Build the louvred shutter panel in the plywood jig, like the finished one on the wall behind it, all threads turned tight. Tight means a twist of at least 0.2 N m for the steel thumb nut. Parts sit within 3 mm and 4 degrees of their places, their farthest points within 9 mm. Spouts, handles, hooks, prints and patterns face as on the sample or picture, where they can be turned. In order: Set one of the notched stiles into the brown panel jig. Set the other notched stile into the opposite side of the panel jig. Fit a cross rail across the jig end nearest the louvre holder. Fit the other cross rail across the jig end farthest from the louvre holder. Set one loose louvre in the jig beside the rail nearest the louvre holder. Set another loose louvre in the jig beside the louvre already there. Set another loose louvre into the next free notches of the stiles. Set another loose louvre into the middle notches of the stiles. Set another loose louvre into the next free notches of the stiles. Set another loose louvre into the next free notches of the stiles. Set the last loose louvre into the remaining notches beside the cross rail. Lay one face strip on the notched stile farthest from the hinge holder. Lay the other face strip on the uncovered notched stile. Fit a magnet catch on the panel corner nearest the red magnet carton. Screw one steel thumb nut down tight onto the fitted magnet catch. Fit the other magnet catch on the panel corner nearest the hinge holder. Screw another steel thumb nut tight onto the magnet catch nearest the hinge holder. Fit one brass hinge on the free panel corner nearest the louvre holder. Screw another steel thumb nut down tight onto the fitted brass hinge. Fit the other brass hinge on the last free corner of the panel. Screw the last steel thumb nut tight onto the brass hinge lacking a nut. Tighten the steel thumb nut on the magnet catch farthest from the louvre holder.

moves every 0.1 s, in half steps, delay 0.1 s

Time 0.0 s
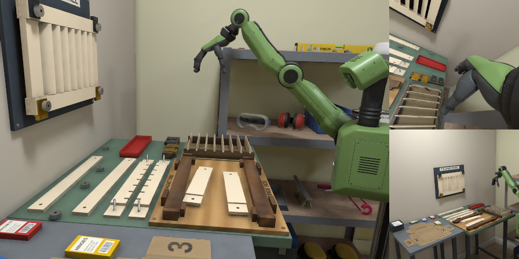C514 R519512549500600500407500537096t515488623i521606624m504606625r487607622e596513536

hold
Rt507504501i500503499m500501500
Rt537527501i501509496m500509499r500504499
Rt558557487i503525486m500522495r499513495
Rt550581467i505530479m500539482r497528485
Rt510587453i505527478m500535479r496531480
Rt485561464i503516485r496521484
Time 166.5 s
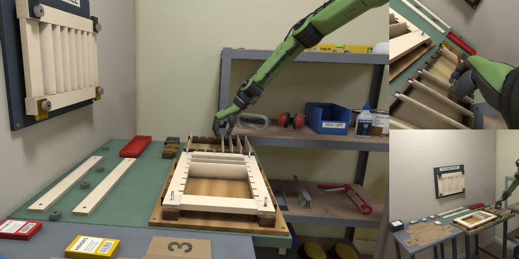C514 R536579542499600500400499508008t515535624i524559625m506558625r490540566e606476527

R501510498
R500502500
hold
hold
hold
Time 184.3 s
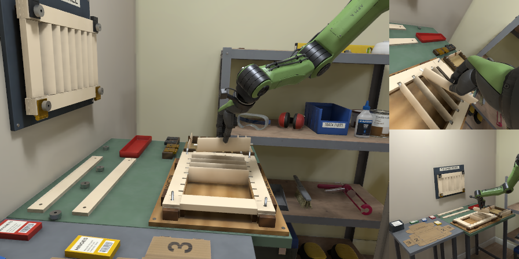C514 R527561468496600506475493597000t515540624i523555625m507555625r490544555e595499483

R485498417485532495500
R483498415484530497500
R487498429488524498500
R492498447490518499500
R497498472
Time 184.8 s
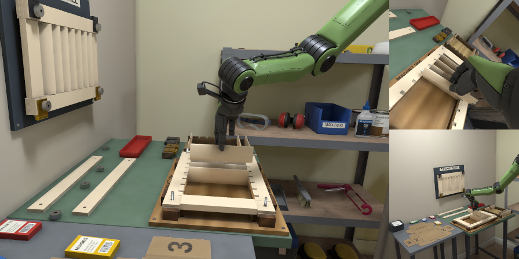C514 R523560446500600493503507600000t515540624i523555625m507555625r490544555e586496459

R499498491t501517493i499492497
hold
hold
R500504500500502500500
R500518500e499516497
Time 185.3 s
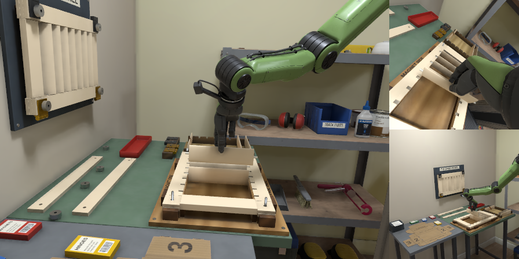C514 R522560442499600491507509599000t515540624i524555625m507555625r490544555e585494455

R501534498500500500500e500534500
R500544500e500544500
R500544500e500542500
R500538500e499540502
R500522500e499530502
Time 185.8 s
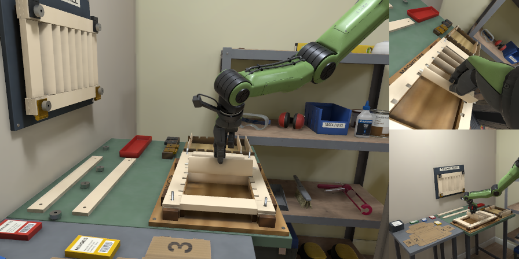C514 R522569442499600491508509599000t515540624i524555625m507555625r490544555e585503455

hold
hold
hold
hold
hold
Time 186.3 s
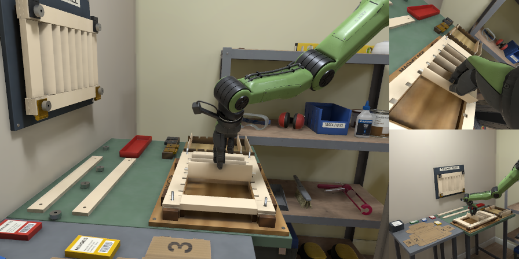C514 R522572442499600491508509599000t515540624i524555625m507555625r490544555e585506455

R499502502
R498506506
R496512507
R498518506
R499522502497500501500
R500524500
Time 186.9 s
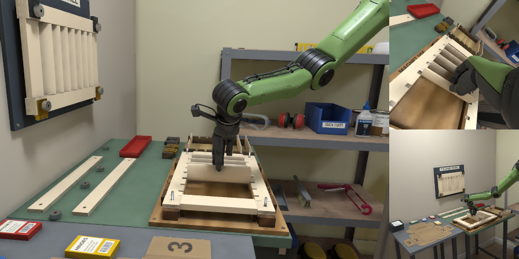C514 R522574443499600491508509599000t515540624i524555625m507555625r490544555e584506455

R500520500
R500516500498500499500
R500512500
R500508500
R502504501499500502500
